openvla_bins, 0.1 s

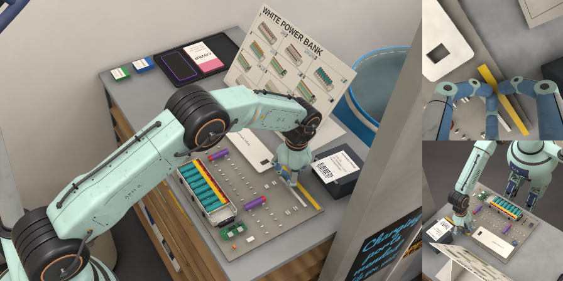R 225 107 1311, 0 67 75, 87 37 -33, 7, tips 0 -9 133, 15 8 133, -7 3 133. Base. Camera 1062, 0 -67 -74

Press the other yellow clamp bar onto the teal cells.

128 127 127 128 128 128 0 128 128 128 128 128 128 128 128 129 128 128 128
